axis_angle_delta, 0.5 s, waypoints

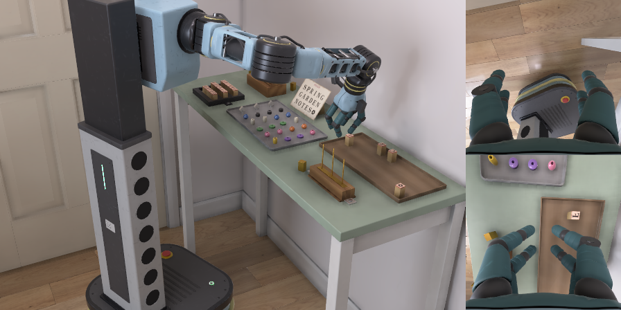R 309 -495 918, 9 28 -96, 96 -29 0, 24, tips 19 -20 131, 19 20 131, -19 20 131, -19 -20 131. L 144 377 465, 0 0 -100, 87 -49 0, 112, tips 19 66 131, 19 -66 131, -19 -66 131, -19 66 131. Base. Camera -977 -1303 1626, 64 61 -47, 69 -73 -1

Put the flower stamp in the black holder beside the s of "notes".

right position: -6.8 -20.2 -1.3; rotation: -0.92 0.26 0.29 4.8; gripper: 2.4; index: 0.0 0.0 0.0; middle: 0.0 0.0 -0.1; ring: 0.0 0.0 0.0
left position: 0.0 0.0 0.0; rotation: -0.93 0.38 0.00 0.1
base: 0.0 0.0 0.0
